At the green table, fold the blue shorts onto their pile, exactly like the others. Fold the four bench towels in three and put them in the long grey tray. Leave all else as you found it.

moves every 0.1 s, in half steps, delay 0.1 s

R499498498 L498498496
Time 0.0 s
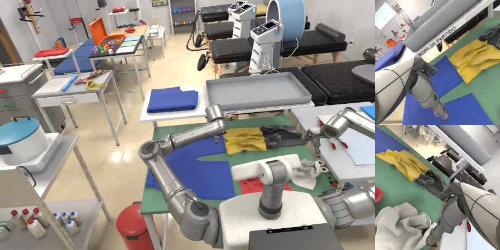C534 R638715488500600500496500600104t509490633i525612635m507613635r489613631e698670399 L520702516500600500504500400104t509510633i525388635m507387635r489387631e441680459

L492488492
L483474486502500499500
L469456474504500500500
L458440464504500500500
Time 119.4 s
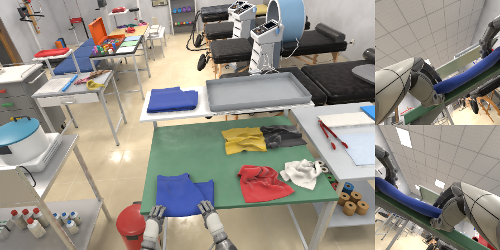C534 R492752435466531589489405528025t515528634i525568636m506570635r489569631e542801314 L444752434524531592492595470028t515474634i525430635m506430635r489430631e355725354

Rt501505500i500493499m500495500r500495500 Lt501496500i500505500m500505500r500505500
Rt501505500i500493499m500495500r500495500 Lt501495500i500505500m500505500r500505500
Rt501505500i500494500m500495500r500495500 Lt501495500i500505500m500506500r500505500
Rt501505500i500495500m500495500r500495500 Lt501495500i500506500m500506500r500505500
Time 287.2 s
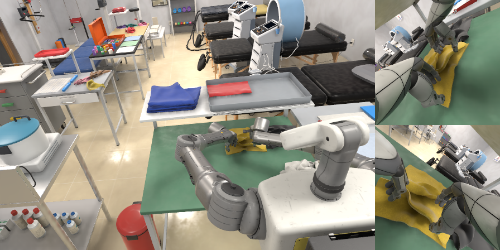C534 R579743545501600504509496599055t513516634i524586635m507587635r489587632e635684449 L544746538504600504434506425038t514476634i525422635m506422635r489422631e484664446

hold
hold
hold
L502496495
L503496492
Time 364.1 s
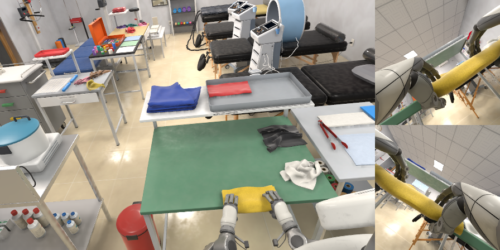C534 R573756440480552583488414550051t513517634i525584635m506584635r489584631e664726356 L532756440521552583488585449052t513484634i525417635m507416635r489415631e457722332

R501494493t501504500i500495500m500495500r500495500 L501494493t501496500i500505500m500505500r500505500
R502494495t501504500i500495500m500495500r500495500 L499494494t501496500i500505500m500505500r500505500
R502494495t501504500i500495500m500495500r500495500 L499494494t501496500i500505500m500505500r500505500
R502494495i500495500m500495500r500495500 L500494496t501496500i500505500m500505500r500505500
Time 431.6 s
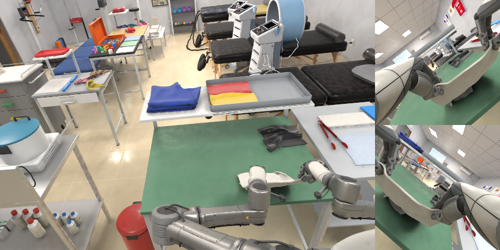C534 R608709438491590542482457589000t517541635i527555636m509555636r489552632e696710386 L559708437508590542484543411000t517460635i526445636m509442637r489449632e465669369

R502426490480502496500t505538481 L502426490480496504500t505460480
R502426490480504496500t505539481e462450552 L502426490480498504500t505460480
R501422487483502497500t505539481e459446551 L502422486482500504500t505460480
R501418487488500497500t505539481e467438550 L502418484486500502500t505460480
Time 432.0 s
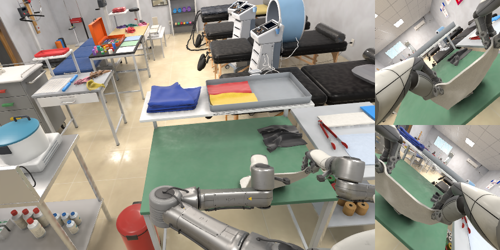C534 R608693435494596528482471594000t517541635i527555636m509555636r489552632e687701397 L559693435505596529484529406000t517460635i526445636m509442637r489449632e466653373

R502424486489500496500t505539481e497410552 L502424486490500502500t505460480e510502513
R502432486492500497500t505539480e521388547 L502432486493500503500t505460480e521564523
R503436488492500497500t505539480e528384538 L501438487490500502500t505460480e521544523
R502430486490500498500t505539480e523382531 L501432487490500502500t505460480
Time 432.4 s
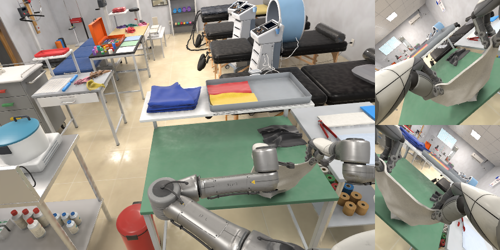C534 R608679432496598522482478596000t517541635i527555636m509556637r489552632e689680407 L559678432504598521484522404000t517460635i526445636m509442637r489449632e468656376

R503422483488500499500t505539480e520382524 L503424481490500502500t505460480
R503426483488500499500t505539480e514394516 L503428481488498503500t505460480
R502438486488500499500t505539480e509420509 L502438486488498503500t505460480
R503460492488500499500t505539480e506446504 L501460493490500502500t505460480
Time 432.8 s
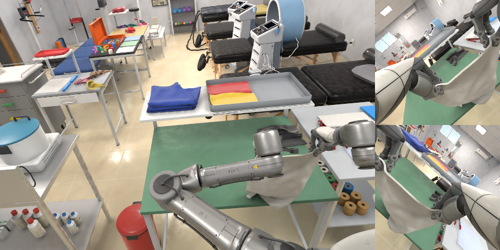C534 R608664429498599514481486597000t517541635i527555636m509556637r489552632e691658411 L559664428503599513484514402000t517460635i526445636m509442637r489449632e470644379

R504480498491500500500t505539480e508462499 L501480497492500501500t505460480
R502502504494500501500t505539480e519470494 L500502504495500502500t505460480
R501520508t505539480e526480490 L500518509t505460480
R500528511t505539480e525492491 L500528509t505460480e503516501
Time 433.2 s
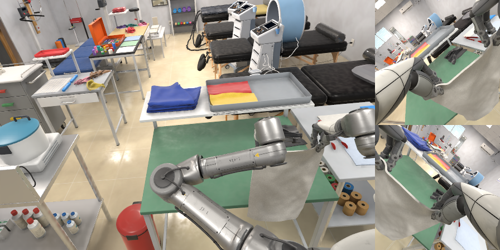C534 R608661429499600508481491598000t517541635i527555636m509556637r489552632e694651411 L559661429501600508484508402000t517460635i526445636m509442637r489449632e471642380

R502526510t505539480e520498491 L501526508t505460480e496526502
R502518505t505539480e511504495 L500518504t505460480
Rt505539480e507504497 Lt505460480
Rt505539480 Lt505460480
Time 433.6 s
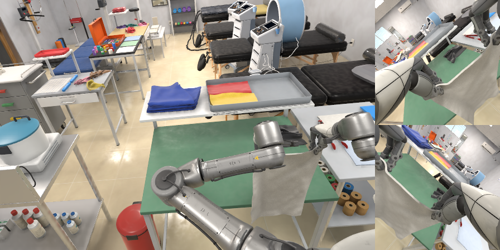C534 R608666430499600508481492598000t517541635i527555636m510556637r489552632e696650410 L559666430501600508484508402000t517460635i526445636m509442637r489449632e471645380

R502502499t505539480 Lt505460480
Rt505539480 Lt505460480
Rt505539480 Lt505460480
Rt505539480 Lt505460480
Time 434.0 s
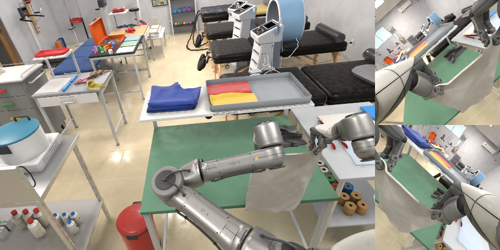C534 R608666430498600508481492598000t517541635i527555636m510556637r489552632e696650409 L559666430501600508484508402000t517460635i526445636m509442637r489449632e471645380

Rt505539480 Lt505460480
Rt505539480 Lt505460480
Rt505539480 Lt505460480
Rt505539480 Lt505460480
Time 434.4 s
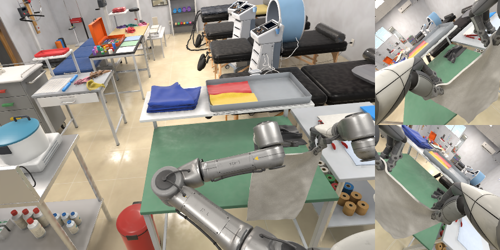C534 R608666430498600508481492598000t517541635i527555636m510556637r489552632e696650409 L559666430501600508484508402000t517460635i526445636m509442637r489449632e471645380

Rt505539480 Lt505460480
Rt505539480 Lt505460480
Rt505539480 Lt505460480
Rt505539480 Lt505460480
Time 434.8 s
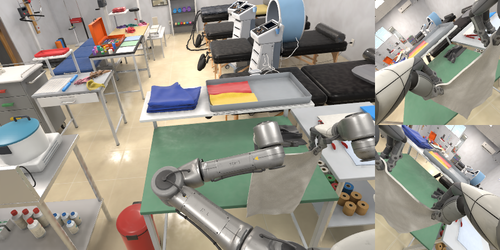C534 R608666430498600508481492598000t517541635i527555636m510556637r489552632e696650409 L559666430501600508484508402000t517460635i526445636m509442637r489449632e471645380

Rt505539480 Lt505460480
Rt505539480 Lt505460480
Rt505539480 Lt505460480
Rt505539480 Lt505460480
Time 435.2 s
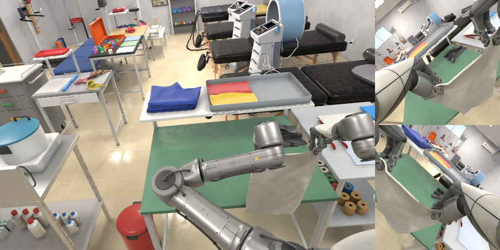C534 R608666430498600508481492598000t517541635i527555636m510556637r489552632e696650409 L559666430501600508484508402000t517460635i526445636m509442637r489449632e471645380

Rt505539480 Lt505460480
Rt505539480 Lt505460480
Rt505539480 Lt505460480
Rt505539480 Lt505460480
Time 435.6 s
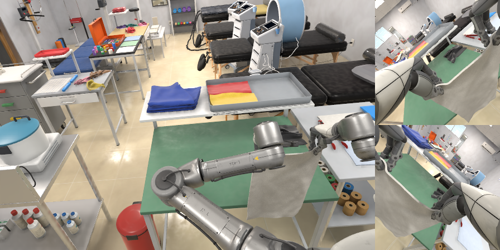C534 R608666430498600508481492598000t517541635i527555636m510556637r489552632e696650409 L559666430501600508484508402000t517460635i526445636m509442637r489449632e471645380

Rt505539480 Lt505460480
Rt505539480 Lt505460480
Rt505539480 Lt505460480
Rt505539480 Lt505460480
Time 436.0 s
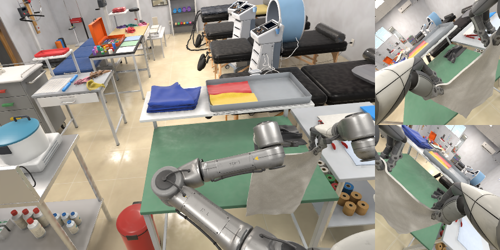C534 R608666430498600508481492598000t517541635i527555636m510556637r489552632e696650409 L559666430501600508484508402000t517460635i526445636m509442637r489449632e471645380

Rt505539480 Lt505460480
Rt505539480 Lt505460480
Rt505539480 Lt505460480
Rt505539480 Lt505460480
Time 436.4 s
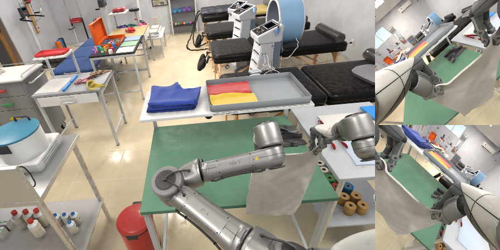C534 R608666430498600508481492598000t517541635i527555636m510556637r489552632e696650409 L559666430501600508484508402000t517460635i526445636m509442637r489449632e471645380

Rt505539480 Lt505460480
Rt505539480 Lt505460480
Rt505539480 Lt505460480
Rt505539480 Lt505460480
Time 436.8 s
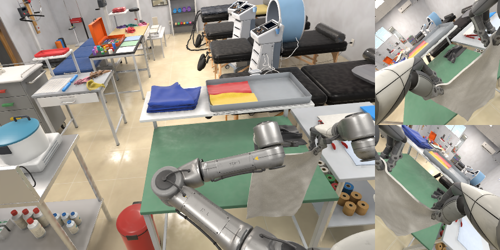C534 R608666430498600508481492598000t517541635i527555636m510556637r489552632e696650409 L559666430501600508484508402000t517460635i526445636m509442637r489449632e471645380

Rt505539480 Lt505460480
Rt505539480 Lt505460480
Rt505539480 Lt505460480
Rt505539480 Lt505460480
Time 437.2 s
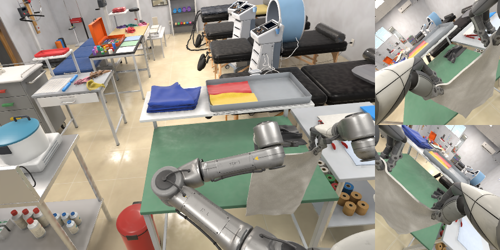C534 R608666430498600508481492598000t517541635i527555636m510556637r489552632e696650409 L559666430501600508484508402000t517460635i526445636m509442637r489449632e471645380

Rt505539480 Lt505460480
Rt505539480 Lt505460480
Rt505539480 Lt505460480
Rt505539480 Lt505460480
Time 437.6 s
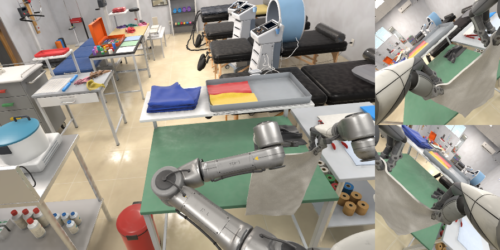C534 R608666430498600508481492598000t517541635i527555636m510556637r489552632e696650409 L559666430501600508484508402000t517460635i526445636m509442637r489449632e471645380

Rt505539480 Lt505460480
Rt505539480 Lt505460480
Rt505539480 Lt505460480
Rt505539480 Lt505460480
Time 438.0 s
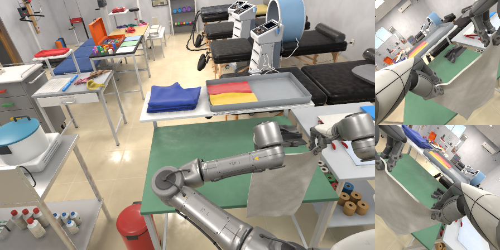C534 R608666430498600508481492598000t517541635i527555636m510556637r489552632e696650409 L559666430501600508484508402000t517460635i526445636m509442637r489449632e471645380

Rt505539480 Lt505460480
Rt505539480 Lt505460480
Rt505539480 Lt505460480
Rt505539480 Lt505460480
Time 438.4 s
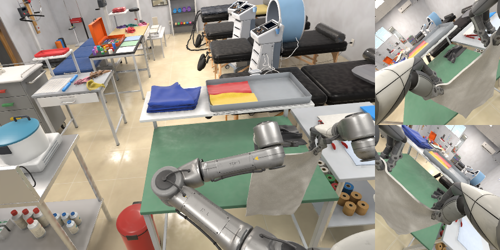C534 R608666430498600508481492598000t517541635i527555636m510556637r489552632e696650409 L559666430501600508484508402000t517460635i526445636m509442637r489449632e471645380

Rt505539480 Lt505460480
Rt505539480 Lt505460480
Rt505539480 Lt505460480
Rt505539480 Lt505460480
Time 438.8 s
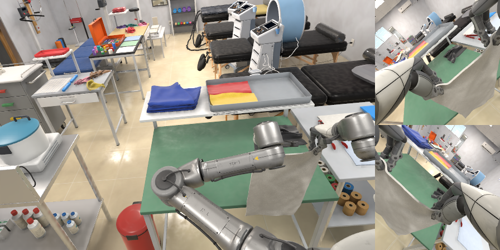C534 R608666430498600508481492598000t517541635i527555636m510556637r489552632e696650409 L559666430501600508484508402000t517460635i526445636m509442637r489449632e471645380

Rt505539480 Lt505460480
Rt505539480 Lt505460480
Rt505539480 Lt505460480
Rt505539480 Lt505460480
Rt505539480 Lt505460480
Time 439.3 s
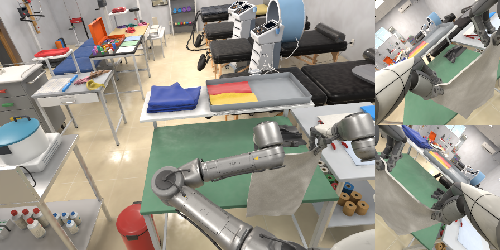C534 R608666430498600508481492598000t517541635i527555636m510556637r489552632e696650409 L559666430501600508484508402000t517460635i526445636m509442637r489449632e471645380

Rt505539480 Lt505460480
Rt505539480 Lt505460480
Rt505539480 Lt505460480
Rt505539480 Lt505460480
Rt505539480 Lt505460480
Rt505539480 Lt505460480
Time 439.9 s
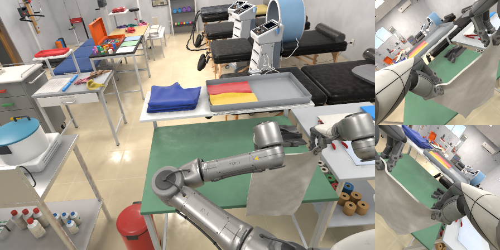C534 R608666430498600508481492598000t517541635i527555636m510556637r489552632e696650409 L559666430501600508484508402000t517460635i526445636m509442637r489449632e471645380

Rt505539480 Lt505460480
Rt505539480 Lt505460480
Rt505539480 Lt505460480
Rt505539480 Lt505460480
Rt505539480 Lt505460480
Rt505539480 Lt505460480
Rt505539480 Lt505460480
Rt505539480 Lt505460480
Rt505539480 Lt505460480
Rt505539480 Lt505460480
Rt505539480 Lt505460480
Rt505539480 Lt505460480
Rt505539480 Lt505460480
Rt505539480 Lt505460480
R502500504t505539480 L500500500t505460480
R501502513t505539480e507496497 L499502512502500499500t505460480
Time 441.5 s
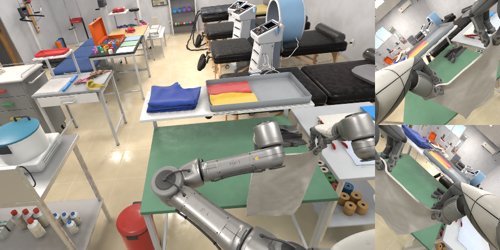C534 R608666431498600508481492598000t517541635i527555636m510556637r489552632e696650409 L559666430501600508484508402000t517460635i526445636m509442637r489449632e471645380

R501506526503500501500t505539480e515486493 L498504525t505460480
R501510541t505539480e517488494 L498508540t505460480
R500514550503500501500t505539480e510502498 L498512549503500501500t505460480
R500516555t505539480e502514499 L498516554504500500500t505460480
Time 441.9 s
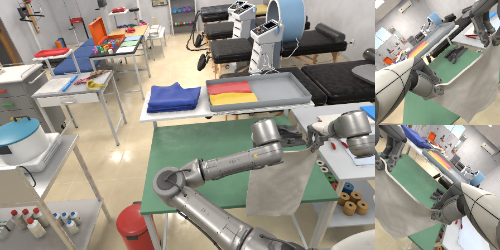C534 R608668438498600509481491598000t517541635i527555636m510556637r489552632e698648409 L559668438502600509484509402000t517460635i526445636m509442637r489449632e473648381

R500520555503500501500t505539480e500520500 L497518552t505460480
R499522553505502502500t505539480 L496518550504500500500t505460480
R500524550t505539480 L498522549506500499500t505460480
R500524550507500501500t505539480 L498524549506500499500t505460480
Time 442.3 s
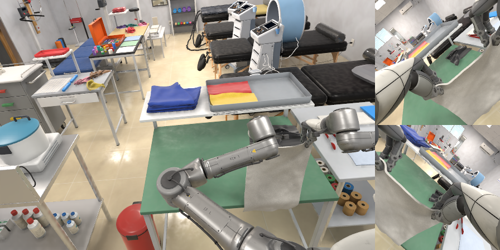C534 R607672450498599511482489598000t517541635i527555636m510556637r489552632e698651409 L558672449502599511483511402000t517460635i526445636m509442637r489449632e475652384

R500528550507500501500t505539480 L496526550506498499500t505460480
R500532550508500503500t505539480 L497530547508500499500t505460480
R500538550508500503500t505539480e493546499 L497536547508500499500t505460480
R500540548509500500500t505539480 L497538547508500499500t505460480
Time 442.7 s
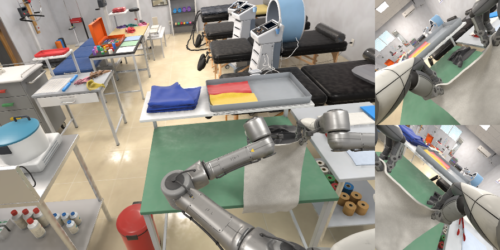C534 R606678461497599515482485597000t517541635i527555636m510556637r489552632e697657409 L557678460503599515483515403000t517460635i526445636m509442637r489449632e477657385

R499542547509500500500t505539480 L497538547508500499500t505460480
R501544546510500502500t505539480 L496542545508500499500t505460480
R501544546508500503500t505539480 L497542543511500500500t505460480
R501542546510500502500t505539480 L499540542511500500500t505461480
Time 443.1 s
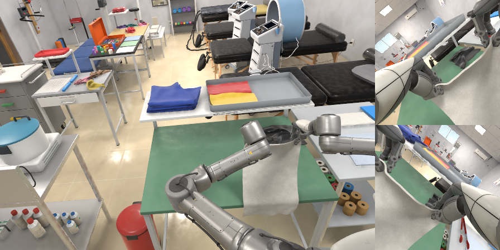C534 R606686471496598520482480596000t517541635i527555636m510556637r489552632e695664409 L557687471504598520484520403000t517460635i526445636m509442637r489449632e479664386

R500542544510500502500t505539480 L499538542510500498500t505461480
R501542541510500502500t505539480 L498540540510500498500t505461480
R501542541512500501500t505539480 L496540541511500500500t505461480
R501542541512500501500t505539480 L498540540511500500500t505461480
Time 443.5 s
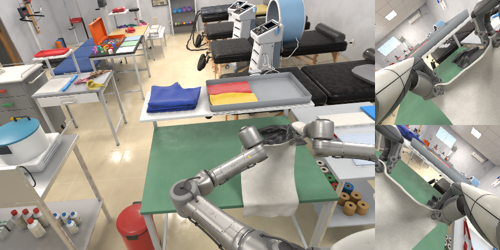C534 R605695480495597525483474595000t517541635i527555636m510556637r489552632e693670408 L557695480505597526484526405000t517460635i526445636m509442637r489449632e482671387

R500544539512498501500t505539480 L497540538513498499500t505461480e518532505
R502544539512498501500t505539480e491532495 L499540538513500499500t505461480
R501542537512500503500t505539480e489528496 L498538536513500499500t505461480
R501538537512500503500t505539480 L498536536510500498500t505461480
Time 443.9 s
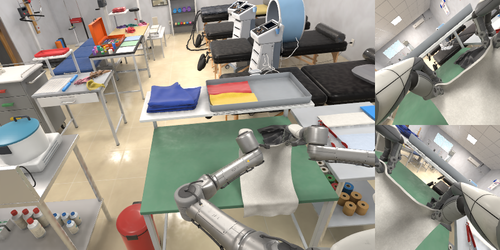C534 R605703489494594532483467593000t517541635i527555636m510556637r489552632e691676408 L556703489505594533485533407000t517459635i526445636m509442637r489449632e486677387

R503538536512500501500t505539480 L498536534510500498500t505461480
R502536534509500500500t505539480 L498532534511500500500t505461480
R499534533507500501500t505539480 L499532533509500500500t505461480
R499534533507500501500t505539480 L499530533506500499500t505461480
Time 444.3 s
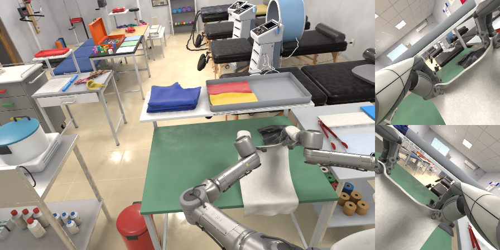C534 R604710497493593537483462591000t517541635i527555636m510556637r489552632e688681407 L556711497506592538485538409000t517459635i526445636m510442637r489449632e490683388

R501532532507500501500t505539480 L499528531506500499500t505461480
R503530531507500501500t505539480 L499526531508500499500t505461480
R500530530507498501500t505539480 L498526529508500499500t505461480
R500530530507498501500t505539480 L500524529506500499500t505461480
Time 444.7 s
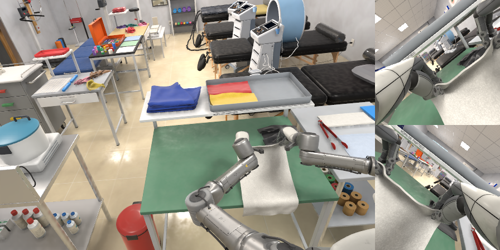C534 R604716505492591541484459590000t517541635i527555636m510556637r489552632e684685407 L555717504507591542485542411000t517459635i526445636m509442637r489449632e495688389

R501528528509500500500t505539480 L500522529506500499500t505461480
R501526528t505539480 L500520529506500499500t505461480
R502524525506500499500t505539480e477510502 L498520525506500499500t505461480
R500516520t505539480 L499514518t505461480
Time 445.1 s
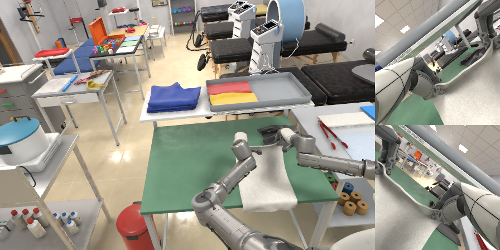C534 R604722511492589544484455588000t517541635i527555636m510556637r489552632e679687407 L555722511508589545485545412000t517459635i526445636m509442637r489449632e500691391

R500510511504500500500t505539480 L500508511504500498500t505461480
R502504504t505539480 L500502504t505461480
Rt505539480 Lt505461480
Rt505539480 Lt505461480
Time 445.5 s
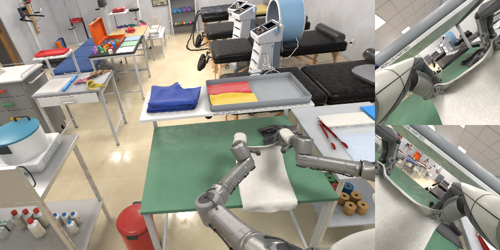C534 R604723513492589546484453587000t517541635i527556636m510556637r489552632e678688407 L555723513508588546485547413000t517459635i526445636m509442637r489449632e502692391

Rt505539480 Lt505461480
Rt505539480 Lt505461480
Rt505539480 Lt505461480
Rt505539480 L499496498t505461480
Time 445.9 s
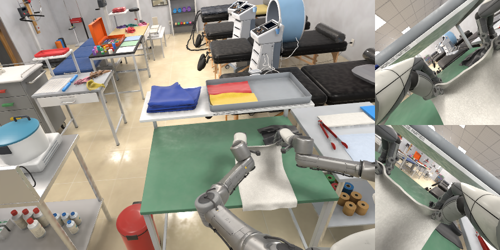C534 R604723513492588546484453587000t517541635i527556636m510556637r489552632e678688407 L555723513508588546486547413000t517459635i526445636m509442637r489449632e502692391

Rt505539480 Lt505461480
Rt505539480 Lt505461480
Rt505539480 Lt505461480
Rt505539480 Lt505461480
Rt505539480 Lt505461480
Rt505539480 Lt505461480
Rt505539480 Lt505461480
Rt505539480 Lt505461480
Rt505539480 Lt505461480
Rt505539480 Lt505461480
R499498498t505539480 L499496498t505461480
R496498502t505539480 L496496500t505461480
R494498505t505539480 L493498503t505461480
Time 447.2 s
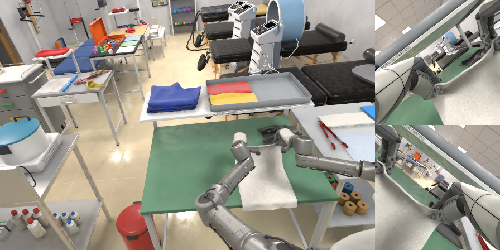C534 R603723513492588546484453587000t517541635i527556636m510556637r489552632e677688407 L554723513508588546486547413000t517459635i526445636m509442637r489449632e502692391

R492498506t505539480 L490498507t505461480
R492498506t505539480 L490498507t505461480
R490498507t505539480 L490498507t505461480
R492498506t505539480 L492498506t505461480
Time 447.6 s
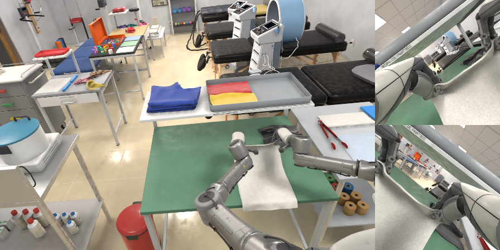C534 R601724515492589546484453587000t517541635i527556636m510556637r489552632e674688408 L552723515508588546486547413000t517459635i526445636m509442637r489449632e502691391

R495498504t505539480 L493498503t505461480
R498496501t505539480 L496498502t505461480
R499496498t505539480 Lt505461480
Rt505539480 Lt505461480
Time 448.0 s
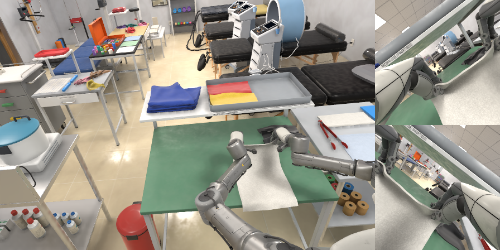C534 R600724516492588546484453587000t517541635i527556636m510556637r489552632e672688408 L551723516508588546486547413000t517459635i526445636m509442637r489449632e503691392

Rt505539480 Lt505461480
Rt505539480 Lt505461480
Rt505539480 Lt505461480
Rt505539480 Lt505461480
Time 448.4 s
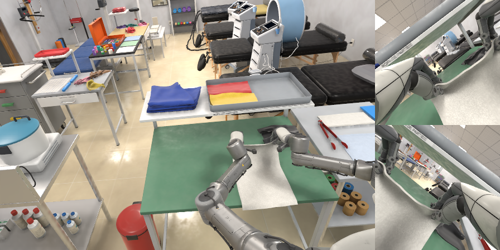C534 R600724516492588546484453587000t517541635i527556636m510556637r489552632e672688408 L551723516508588546486547413000t517459635i526445636m509442637r489449632e503691392

Rt505539480 Lt505461480
R501498493t505539480 L499498494t505461480
R501500487503500501500t505539480 L500500485503500501500t505461480
R500502476t505539480 L499502474t505461480e488510488
R500506465503500501500t505539480 L500506465t505461480e483514481
R502508460503500501500t505539480 L500508461504500498500t505461480e483522477
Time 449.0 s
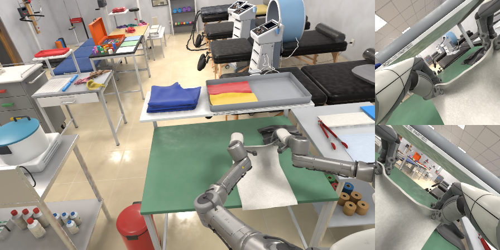C534 R600724513491588547484452586000t517541635i527556636m510556637r489552632e675691406 L551724513508588547486548413000t517459635i526445636m509442637r489449632e499693389

R501512458503500501500t505539480 L499512459t505461480
R499514459503498501500t505539480 L499512459504500500500t505461480m496515492
R500514461t505539480 L500514461t505461480
R501514462503500501500t505539480 L500516461502500499500t505461480
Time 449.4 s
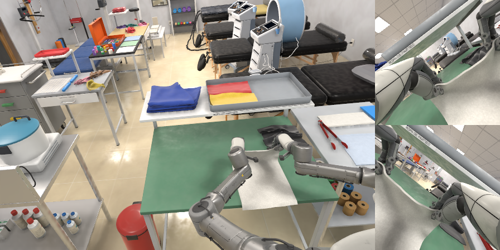C534 R600727505490587549484450585000t517541635i527556636m510556637r489552632e680696403 L551727504508586550486550415000t517459635i526445636m508442637r489449632e495699382

R501518462t505539480e511520486 L500516461502500499500t505461480
R500520461502500499500t505539480e511518486 L498520461502500499500t505461480
R500520461504500498500t505539480e509520485 L499520463502500499500t505461480
R499522463t505539480 L499520463503500501500t505461480
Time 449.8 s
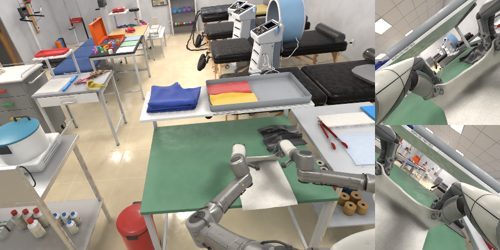C534 R600731497490586550484449584000t517541635i527556636m510556637r489552632e683700399 L550731497509586551486551415000t517459635i526445636m506442637r489449632e492705376

R500522465503500501500t505539480 L499522463503500501500t505461480
R500520465t505539480 L500522465502500499500t505461480
R501520467t505539480 L501520469502500499500t505461480
R501518469503500501500t505539480 L500518470t505461480
